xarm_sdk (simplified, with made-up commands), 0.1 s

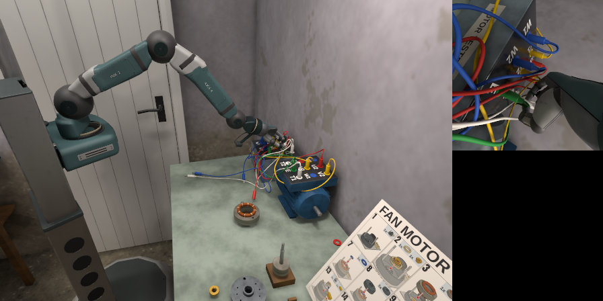R 672 -411 144, 24 -83 -51, 94 32 -8, 0, tips 17 36 106, 19 57 109, 6 46 62. Base. Camera -112 -967 657, 56 67 -49, 75 -66 -3
arm.set_servo_cartesian([672.3, -411.4, 144.3, -171.3, 58.8, 116.1])
arm.set_gripper_position(0)
arm.move_thumb(17.5, 36.4, 106.3)
arm.move_index(19.4, 56.7, 108.6)
arm.move_middle(6.5, 45.7, 62.3)
base.move(0.0, 0.0, 0.0)

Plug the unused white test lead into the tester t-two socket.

arm.set_servo_cartesian([671.6, -408.3, 144.9, -171.4, 61.8, 117.3])
arm.move_thumb(19.9, 52.8, 96.3)
arm.move_index(21.4, 40.6, 98.2)
arm.move_middle(6.5, 45.7, 62.2)
